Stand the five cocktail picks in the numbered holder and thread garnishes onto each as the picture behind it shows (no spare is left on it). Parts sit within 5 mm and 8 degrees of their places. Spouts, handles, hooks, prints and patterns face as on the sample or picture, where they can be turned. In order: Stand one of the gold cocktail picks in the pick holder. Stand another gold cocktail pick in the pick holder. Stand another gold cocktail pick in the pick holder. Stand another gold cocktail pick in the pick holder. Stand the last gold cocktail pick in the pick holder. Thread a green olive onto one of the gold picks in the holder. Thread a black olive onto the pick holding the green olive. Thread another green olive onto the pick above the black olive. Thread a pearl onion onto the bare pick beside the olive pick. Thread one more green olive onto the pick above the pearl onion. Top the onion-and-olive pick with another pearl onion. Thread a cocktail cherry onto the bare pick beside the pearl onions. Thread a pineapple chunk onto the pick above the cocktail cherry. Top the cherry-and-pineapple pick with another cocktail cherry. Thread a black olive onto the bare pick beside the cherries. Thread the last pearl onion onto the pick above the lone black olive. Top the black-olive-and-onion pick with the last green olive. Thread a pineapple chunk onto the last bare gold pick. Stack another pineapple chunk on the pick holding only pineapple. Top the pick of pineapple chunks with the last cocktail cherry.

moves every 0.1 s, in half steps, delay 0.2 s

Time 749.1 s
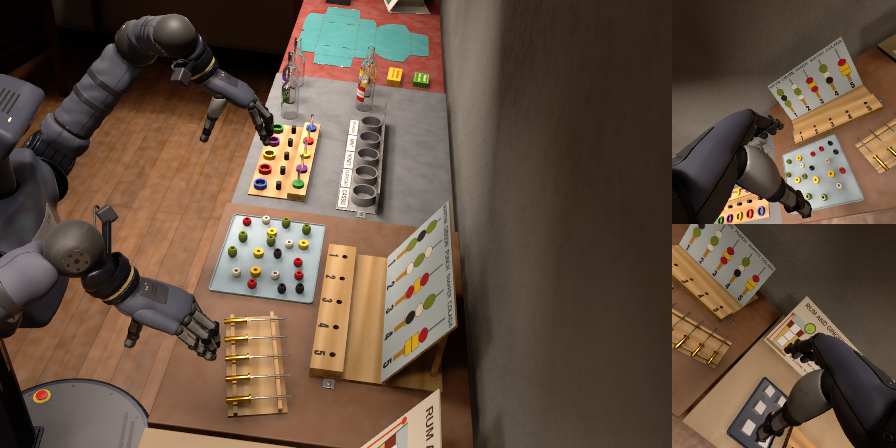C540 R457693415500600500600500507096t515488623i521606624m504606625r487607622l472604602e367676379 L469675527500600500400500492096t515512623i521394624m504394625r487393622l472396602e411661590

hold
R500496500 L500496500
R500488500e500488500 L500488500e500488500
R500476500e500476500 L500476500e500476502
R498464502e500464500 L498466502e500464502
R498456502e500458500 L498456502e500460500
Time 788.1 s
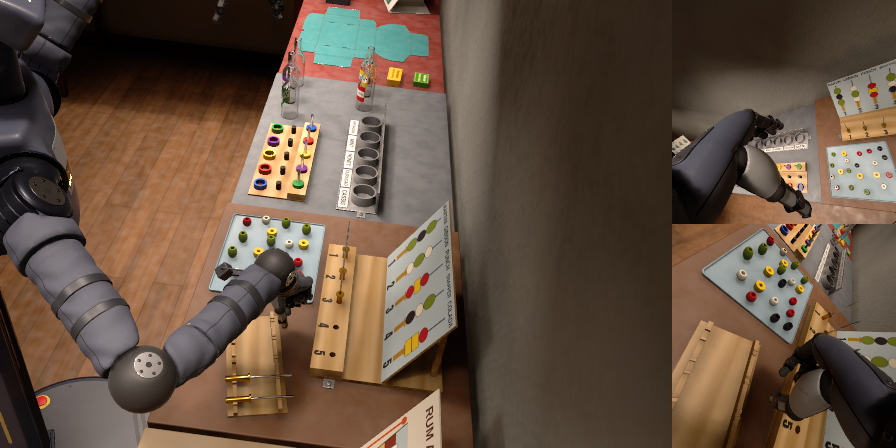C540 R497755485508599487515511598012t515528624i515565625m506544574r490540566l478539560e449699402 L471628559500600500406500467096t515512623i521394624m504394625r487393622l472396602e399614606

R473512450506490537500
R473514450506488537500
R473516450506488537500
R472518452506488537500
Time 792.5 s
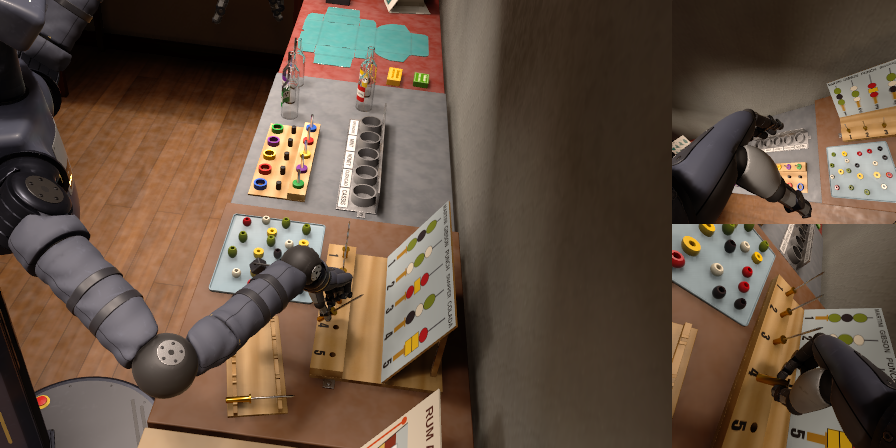C540 R522753490526595485536505593000t515536624i516558625m507545563r490542556l478542551e455701410 L471628559500600500406500467096t515512623i521394624m504394625r487393622l472396602e399614606

R511520499495512474500
R507516498497510480500
hold
R502504499499502496500
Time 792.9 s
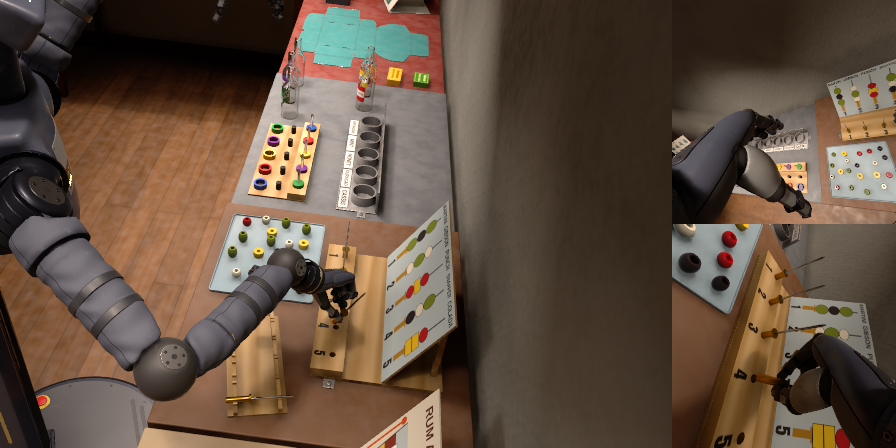C540 R527757492544587479545499589000t515536624i516558625m507545563r490542556l478542551e455707412 L471628559500600500406500467096t515512623i521394624m504394625r487393622l472396602e399614606

R501500498
hold
hold
R500504500
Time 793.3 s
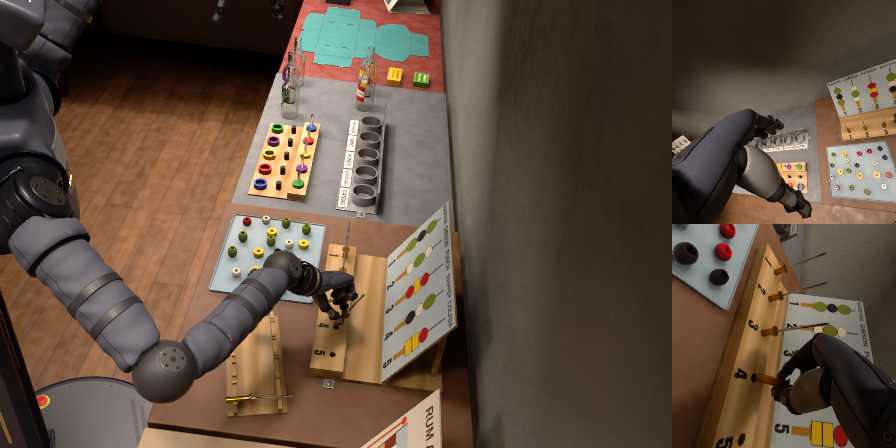C540 R527757492546586478547498588000t515536624i516558625m507545563r490542556l478542551e454708413 L471628559500600500406500467096t515512623i521394624m504394625r487393622l472396602e399614606

R500510500
R500510500
R500508500
R500506500499500498500
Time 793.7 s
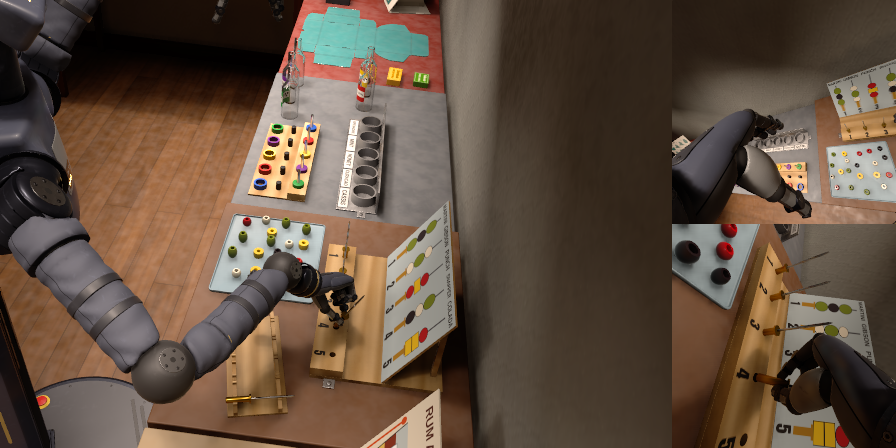C540 R527758492546586478547498588000t515536624i516558625m507545563r490542556l478542551e454709413 L471628559500600500406500467096t515512623i521394624m504394625r487393622l472396602e399614606

R498506499497500495500
R495506503492500485500
R490506505488500476500
R488506507486500471500
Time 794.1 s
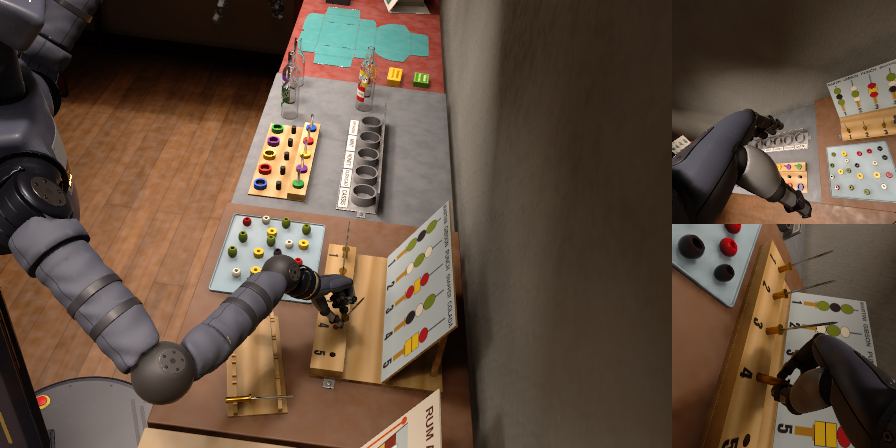C540 R527760491549584476547498588000t515536624i516558625m507545563r490542556l478542551e453710413 L471628559500600500406500467096t515512623i521394624m504394625r487393622l472396602e399614606

R488508505486500471500
R488510505487500473500
R488512505488500476500
R493512504489500480500
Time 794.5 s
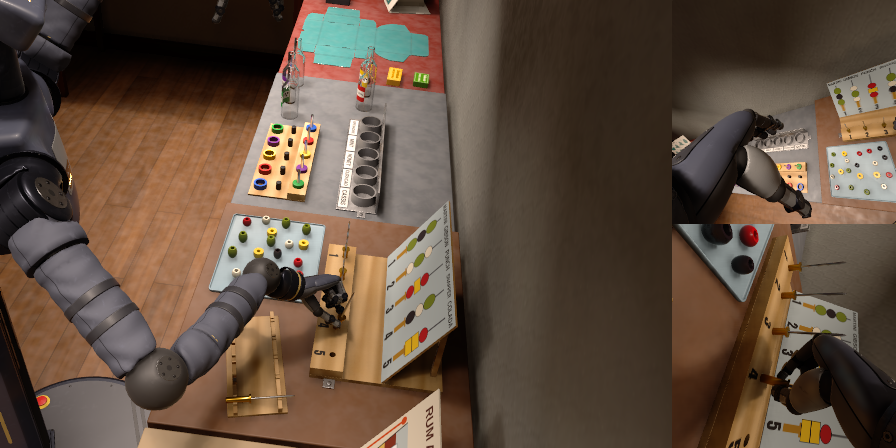C540 R526761492565570469546497589000t515536624i516558625m507545563r490542556l478542551e450715414 L471628559500600500406500467096t515512623i521394624m504394625r487393622l472396602e399614606

R494512505492500485500
R495512503495500490500
R498510501
R498510499
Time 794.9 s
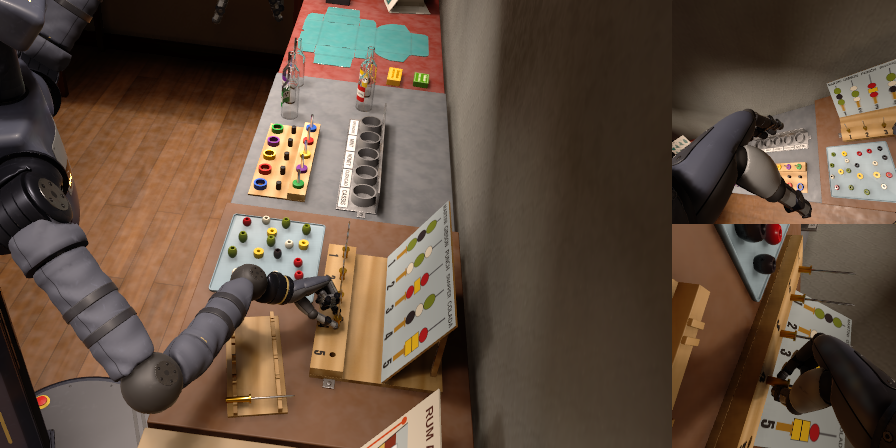C540 R524763493572559465546497589000t515536624i516558625m507545563r490542556l478542551e448720416 L471628559500600500406500467096t515512623i521394624m504394625r487393622l472396602e399614606

R500508500
R500506500e504494499
Re504494499
hold
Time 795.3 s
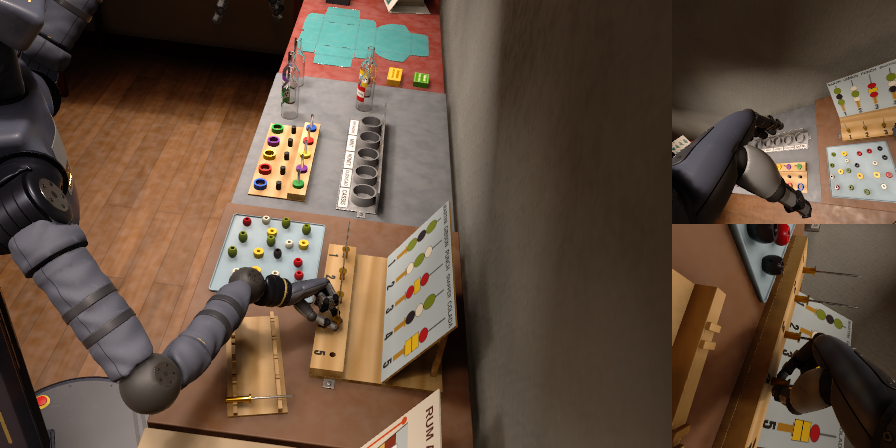C540 R524765493574557464546497589000t515536624i516558625m507545563r490542556l478542551e447721416 L471628559500600500406500467096t515512623i521394624m504394625r487393622l472396602e399614606

hold
R498502499t502509497i501491497r500501500
Rt501504499i501496499
Rt500499500i500501500r500499500
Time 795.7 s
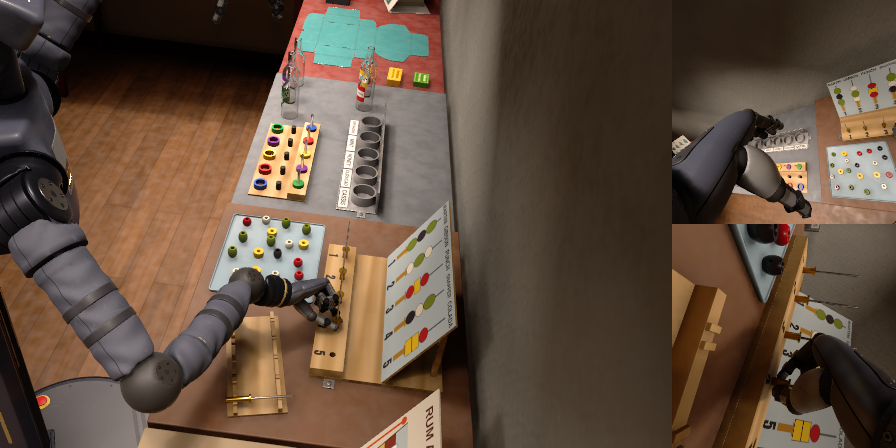C540 R524765493574557464546497589000t515536624i516558625m507545563r490542556l478542551e447721416 L471628559500600500406500467096t515512623i521394624m504394625r487393622l472396602e399614606

Rt500498500i500502500r500499500
Rt500497500i499503500
R500500500t500496500i499503500
Rt500495500i499505500m500500502r500499502l500500502
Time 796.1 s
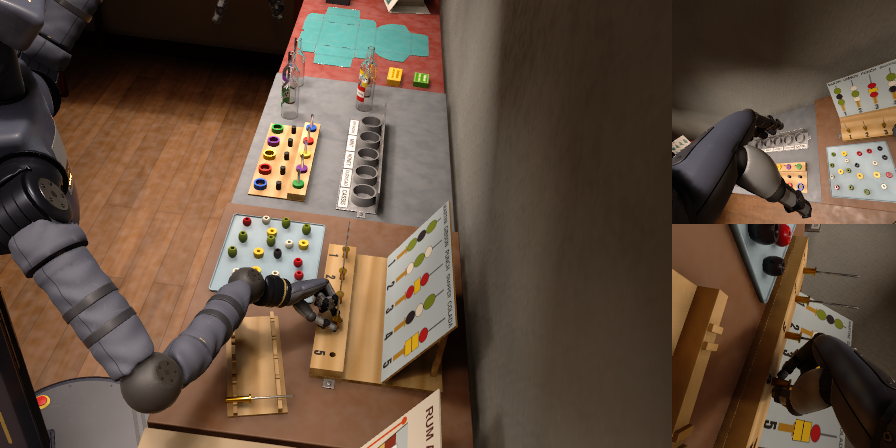C540 R524765493574557464546497589003t514534624i516560625m507545562r490542556l478542550e447721416 L471628559500600500406500467096t515512623i521394624m504394625r487393622l472396602e399614606

R491492502501500504500m500499507r500499506l500499503
R473480507501496511500t501497500i500503500m500499505r500499505l501498506
R459470505503494518500i500501500m500500507l501499503
R450466492505492526500m499500505r500500502l501498504
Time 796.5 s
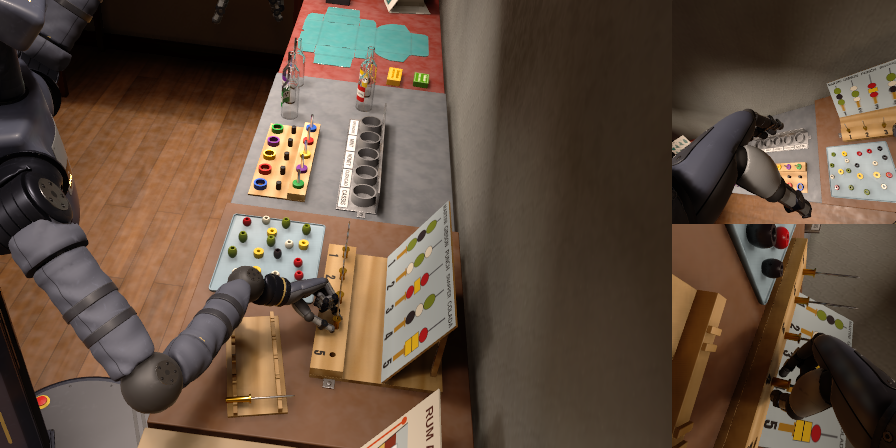C540 R522764493572559464546498589010t514529624i515565625m507544567r490541559l478541553e448720416 L471628559500600500406500467096t515512623i521394624m504394625r487393622l472396602e399614606

R452468479507490533500m499500505r500500502
R462476468506488537500r500500502l501499503
R470482462506488537500m500500502r500500502l500500502
R475484457506488537500r500500502
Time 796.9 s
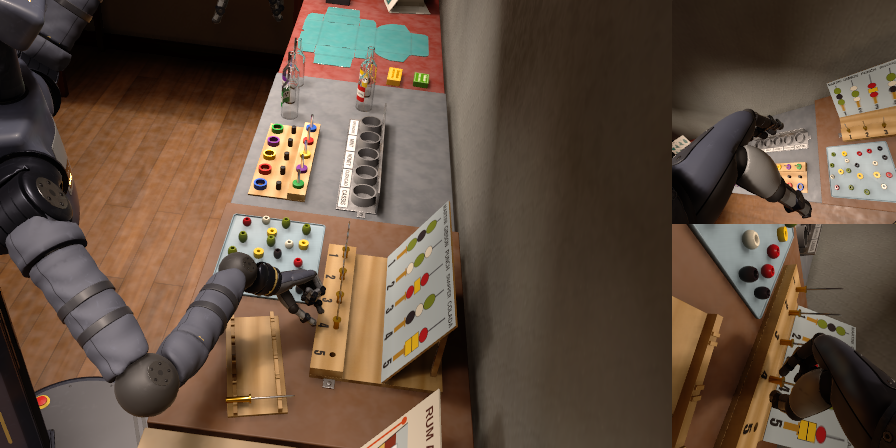C540 R512758491561574471539503592011t515528624i515566625m506543573r490541563l479539557e448713409 L471628559500600500406500467096t515512623i521394624m504394625r487393622l472396602e399614606

R476486455506490537500r500500502l500500501
R476488453506490537500
R474490453506490537500
R476492453506488537500
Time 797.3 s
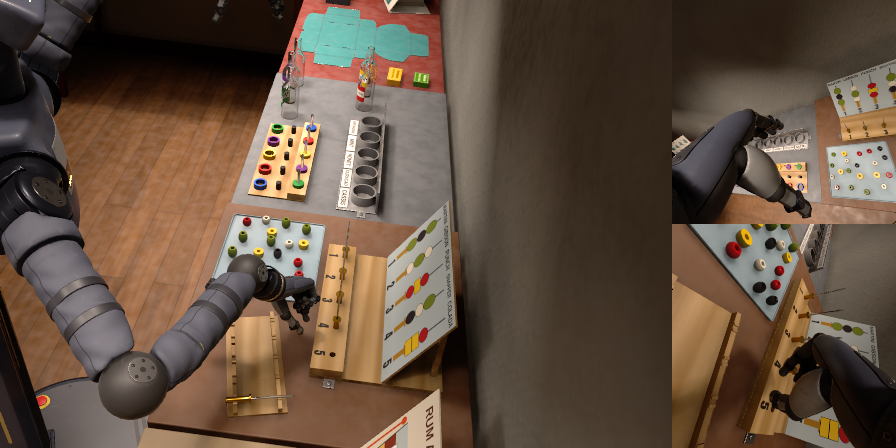C540 R506756483542588479530509595011t515528624i515566625m506543574r490541565l479539559e446700400 L471628559500600500406500467096t515512623i521394624m504394625r487393622l472396602e399614606

R476496455506488537500
R476500455506490537500
R476500455508490538500
R475504457508488538500
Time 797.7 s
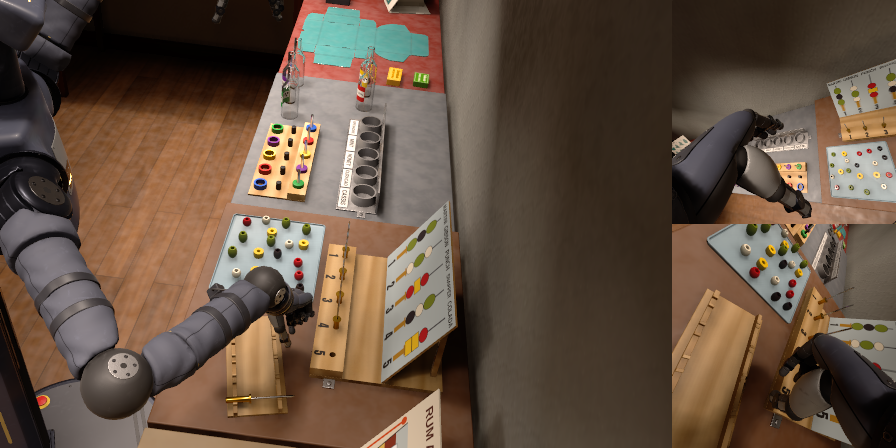C540 R500755474522596484520511597011t515528624i515566625m506543574r490541565l479539559e443692394 L471628559500600500406500467096t515512623i521394624m504394625r487393622l472396602e399614606

R475506457506488537500
R475510457506488537500
R477512458506488537500
R477514458506488537500
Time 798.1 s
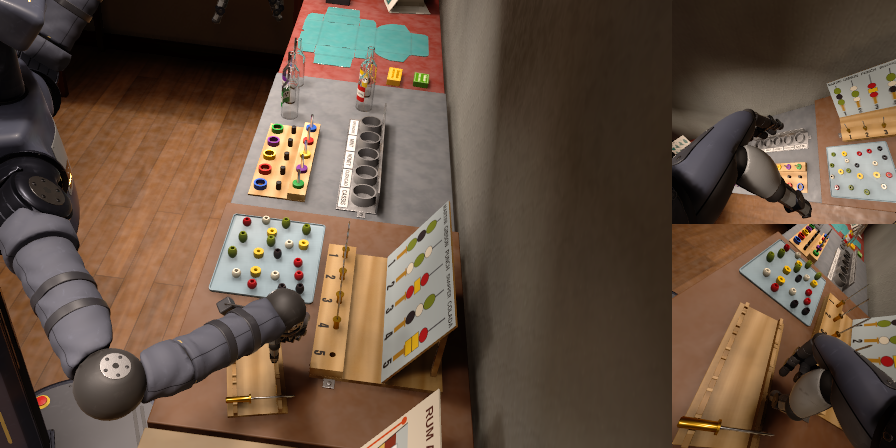C540 R494756463493599490508511599011t515528624i515566625m506543574r490541565l479539559e441690392 L471628559500600500406500467096t515512623i521394624m504394625r487393622l472396602e399614606

R477516458506490537500
R476518455504490535500
R475518457504488535500
R477518458504488535500
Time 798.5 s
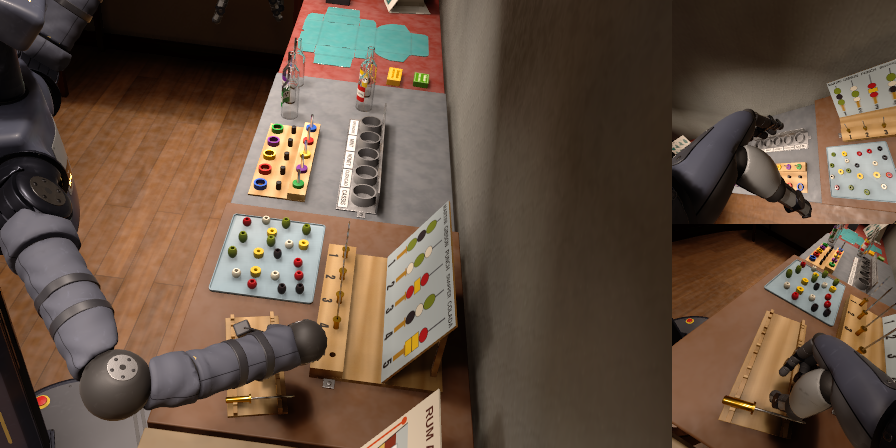C540 R488759454467594493497506600011t515528624i515566625m506543574r490541565l479539559e442692394 L471628559500600500406500467096t515512623i521394624m504394625r487393622l472396602e399614606

R481516465504490530500
R485512473503492524500
R489506482502496515500
R494502492500498508500
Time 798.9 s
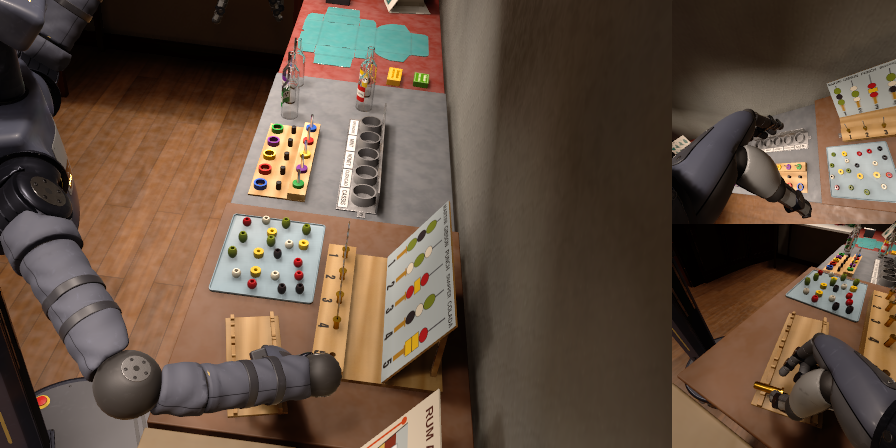C540 R483762446447585493489501599011t515528624i515566625m506543574r490541565l479539559e445697398 L471628559500600500406500467096t515512623i521394624m504394625r487393622l472396602e399614606

R499500498
hold
hold
R500516506
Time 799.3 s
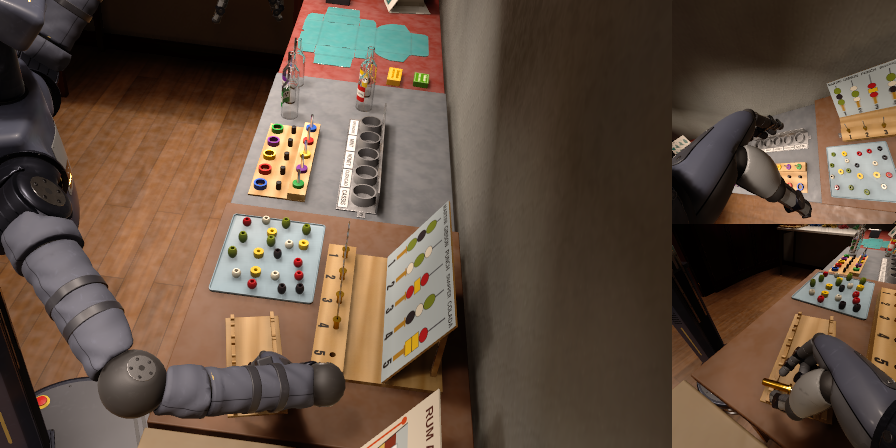C540 R481762444443582492487500599011t515528624i515566625m506543574r490541565l479539559e446698399 L471628559500600500406500467096t515512623i521394624m504394625r487393622l472396602e399614606

R501530511
R499532510
R501522504t500504500i500496500
R499516502i500495500
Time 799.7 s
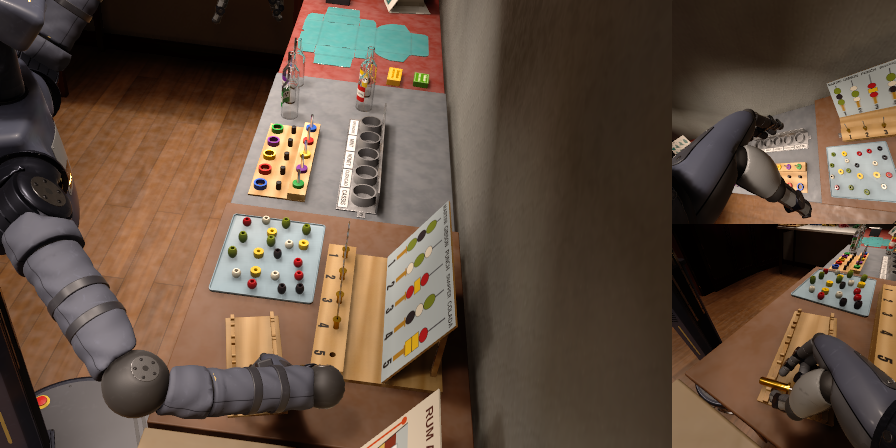C540 R481766446443582492487500599011t515528624i515566625m506543574r490541565l479539559e447700401 L471628559500600500406500467096t515512623i521394624m504394625r487393622l472396602e399614606

R499514502t500504500i501495500
Rt500504500i501494500
Ri501495500
Rt499504500i500495500
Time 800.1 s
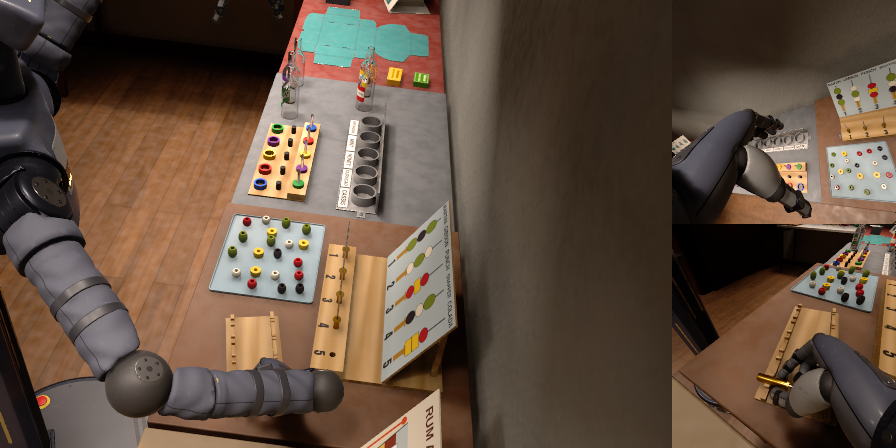C540 R481770446443582492487500599005t515532624i516561626m506543574r490541565l479539559e447702402 L471628559500600500406500467096t515512623i521394624m504394625r487393622l472396602e399614606

Rt499500500i500498500
Rt500504499i500495498
Rt501508497i501490496m500500497r500500498l500501498
R501498498501500498500t501511496i502488495r500500497l501500497
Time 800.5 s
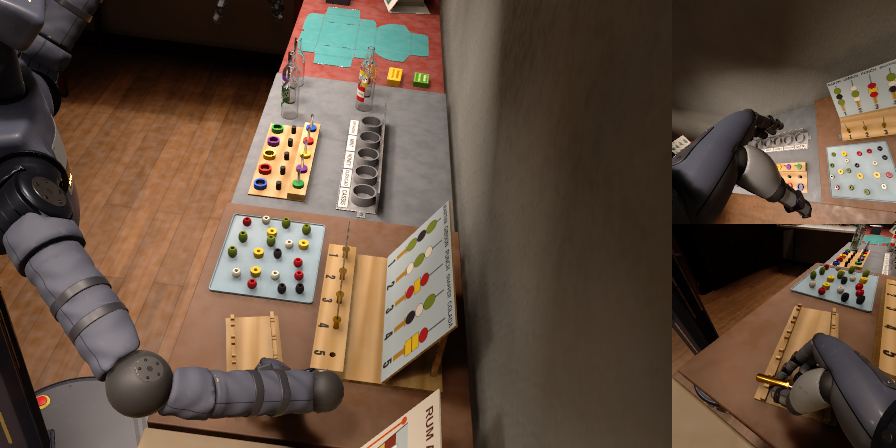C540 R482770446443582492487500599002t515534625i516558626m506543574r490541565l479539559e447702402 L471628559500600500406500467096t515512623i521394624m504394625r487393622l472396602e399614606

R500480500498504491500i502489496m500500497l501501497e493478481
R501460502496508484500t501511497m500500497r500500497l501501497e479458465
R512452510497512476500m500500497r500500497
R525454520497514468500m500500497l500500498
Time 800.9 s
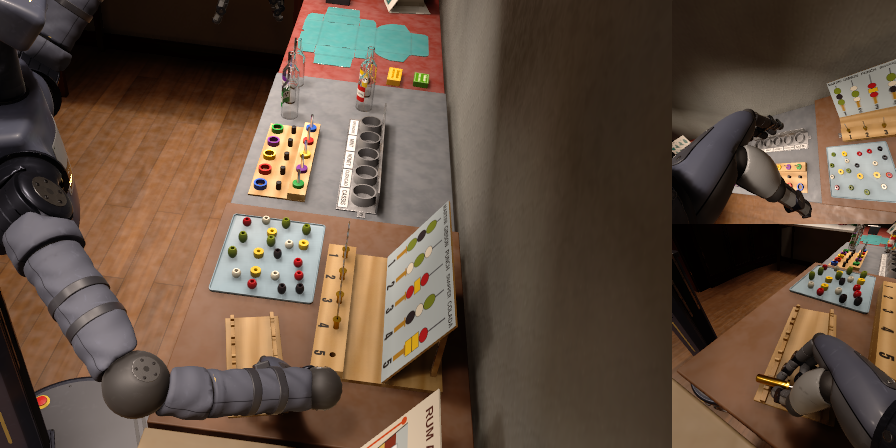C540 R482767446446584493489502599000t515534624i516556625m506543571r490541563l479539556e447701401 L472628559500600500406500467096t515512623i521394624m504394625r487393622l472396602e399614606

R540466533496516465500m500500497r500501497l500500498
R551476540494518465500
R556484542494518465500m500500497r500501497l500501498
R558484542496518465500
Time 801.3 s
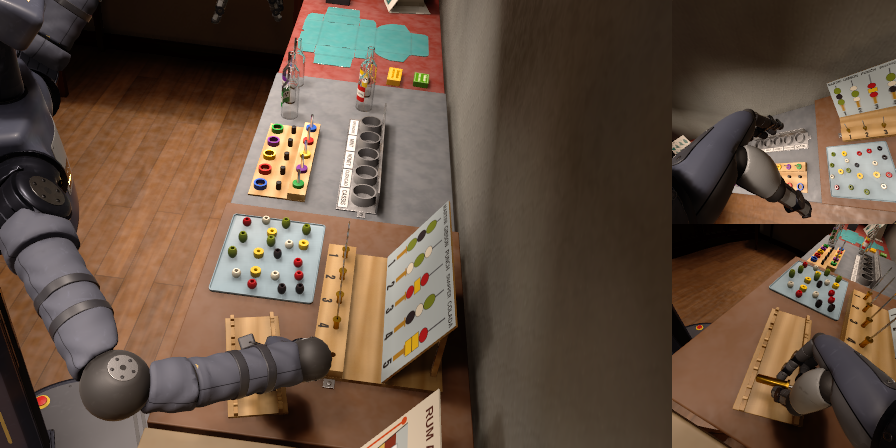C540 R489759451466594494500506600001t515535624i516556625m506544567r490541559l479540554e442693394 L471628559500600500406500467096t515512623i521394624m504394625r487393622l472396602e399614606

R556486544496516465500m500500497r500501498l500501498
R556486544494516465500
R556486544494516465500
R556486544494518465500m500501499r499501499
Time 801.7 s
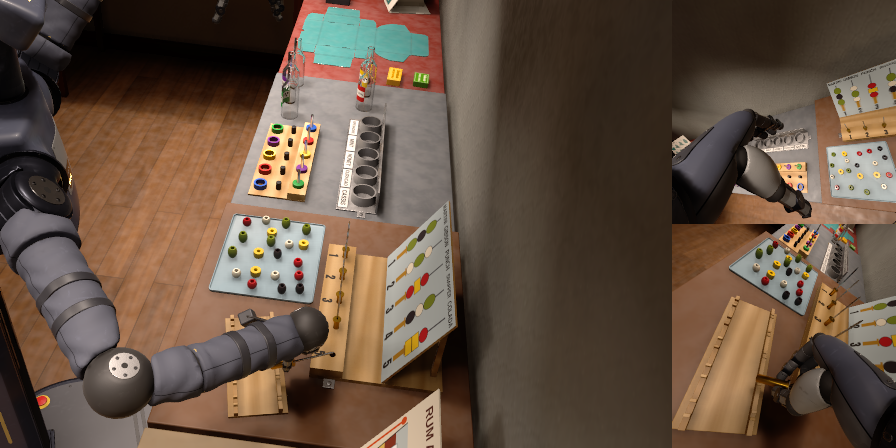C540 R501757459487599493513508599001t515535624i516556625m506544565r490542557l478541552e443692395 L471628559500600500406500467096t515512623i521394624m504394625r487393622l472396602e399614606

R555488541494518463500
R553490539494516463500
R547498533494516465500
R539508522494516465500e508508509
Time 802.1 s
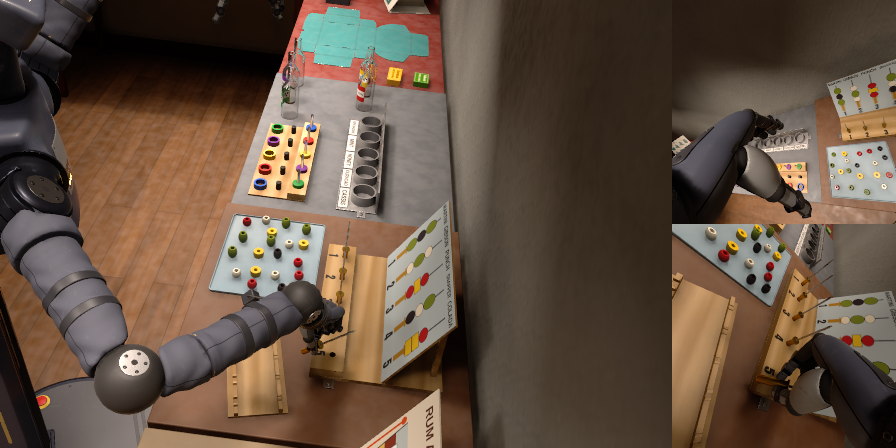C540 R515754469515598488530507595001t515535624i516556625m506545563r490543556l478541551e446693397 L471628559500600500406500467096t515512623i521394624m504394625r487393622l472396602e399614606

R528516512494516465500
R517518505496516465500
R511518499495512474500
R507514496497508480500
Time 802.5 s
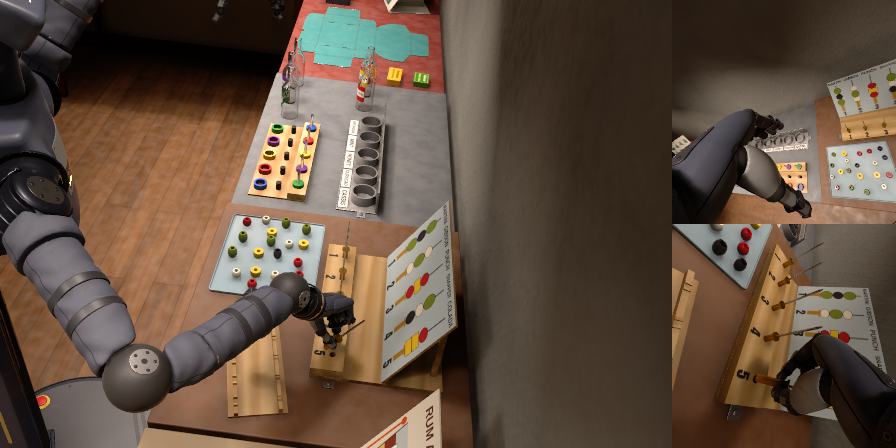C540 R524755473537591481542502591001t515535624i516556625m506545563r489543556l478541551e448695400 L471628559500600500406500467096t515512623i521394624m504394625r487393622l472396602e399614606

R505506497499504489500t502511497
R500502500499502496500
hold
hold
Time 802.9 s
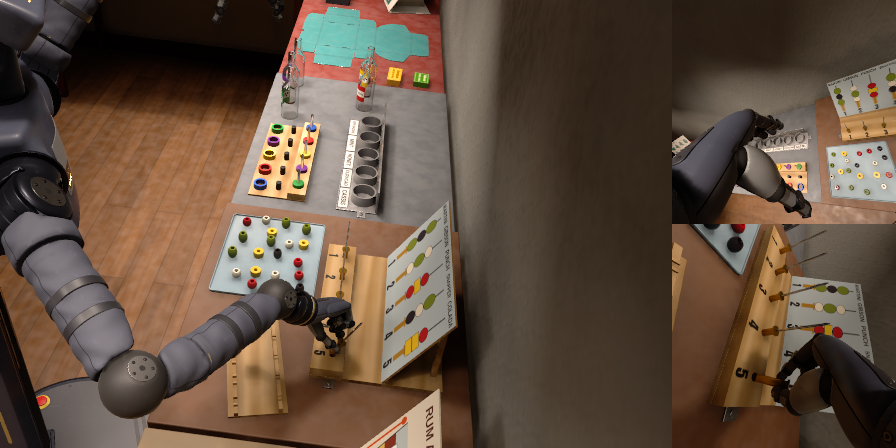C540 R525757473546586478546498589001t515535624i516556625m506545563r489543556l478541551e446699399 L471628559500600500406500467096t515512623i521394624m504394625r487393622l472396602e399614606

R500500500
R500504500502502501500
R502508501502506499500
R502510501
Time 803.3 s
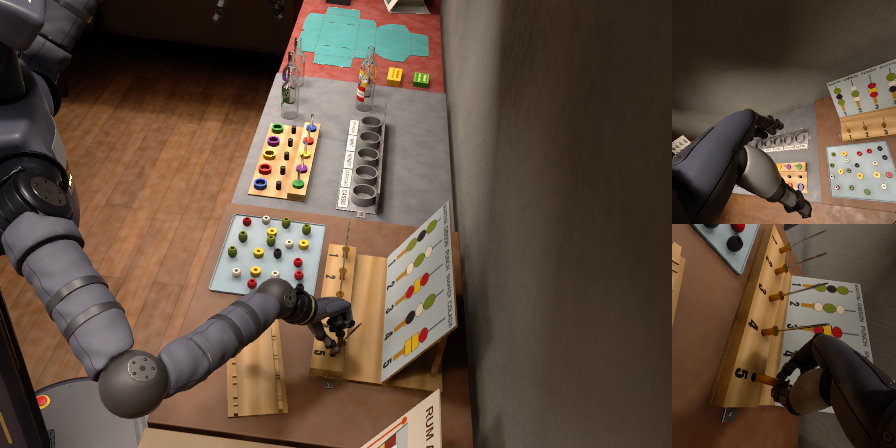C540 R525757473546586477547498588001t515535624i516556625m506545563r489543556l478541551e446699399 L471628559500600500406500467096t515512623i521394624m504394625r487393622l472396602e399614606

R502508501
R501504498501500498500
R498506499499500496500
R495506503492500485500
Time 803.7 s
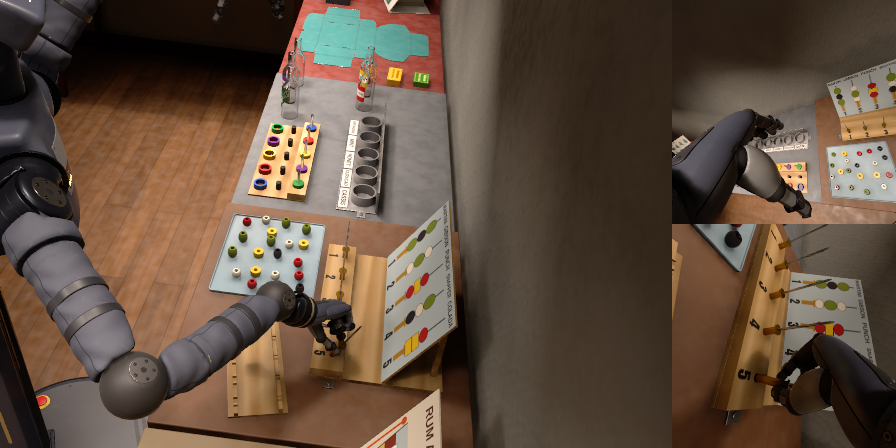C540 R526759473546586477549497587001t515535624i516556625m506545563r489543556l478541551e446700400 L471628559500600500406500467096t515512623i521394624m504394625r487393622l472396602e399614606

R490506505487500475500
R488506507486500471500
R486508506486500471500
R488508507487500473500
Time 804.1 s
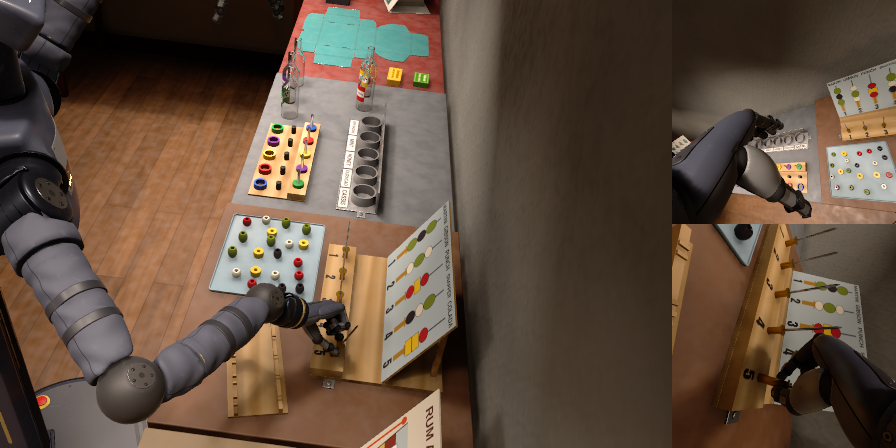C540 R525760473557577472549496587001t515535624i516556625m506545563r489543556l478541551e445703400 L471628559500600500406500467096t515512623i521394624m504394625r487393622l472396602e399614606

R490510505488500476500
R493512504490500478500
R495512503492500483500
R498510501495500490500
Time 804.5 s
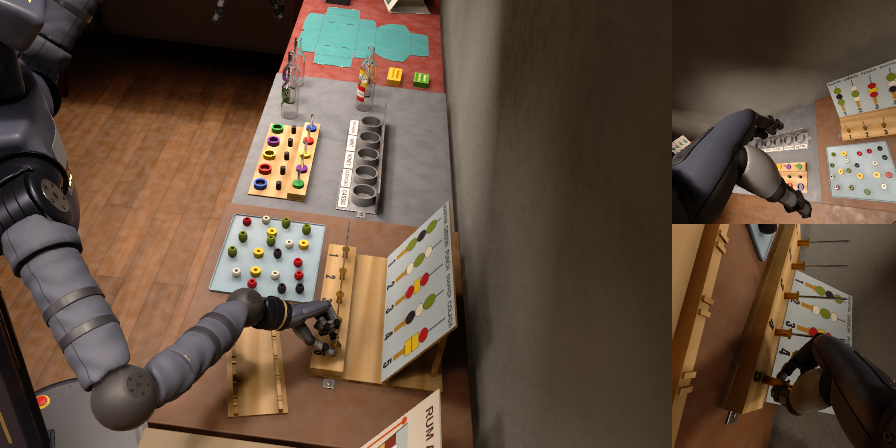C540 R523762474570563466548495588001t515535624i516556625m506545563r489543556l478541551e442710401 L471628559500600500406500467096t515512623i521394624m504394625r487393622l472396602e399614606

R498510501
R498510499
R500508500
hold
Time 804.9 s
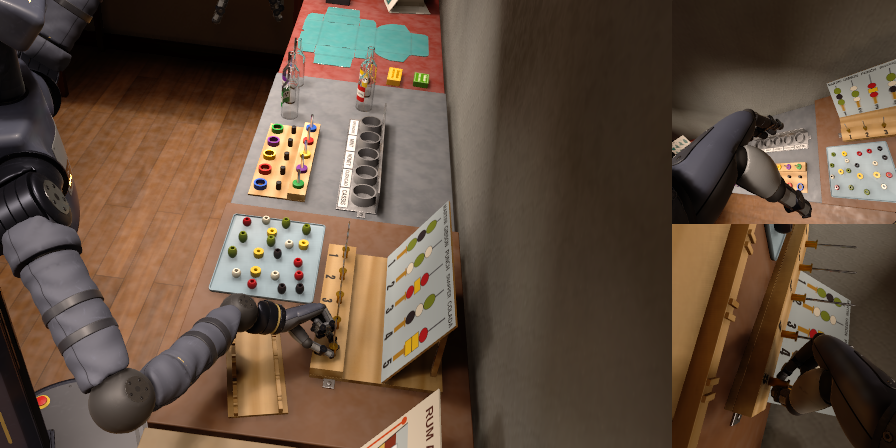C540 R522764474574557464547495588001t515535624i516556625m506545563r489543556l478541551e440713402 L471628559500600500406500467096t515512623i521394624m504394625r487393622l472396602e399614606

R500504500
Rt502512496i501490497
R500500500
hold
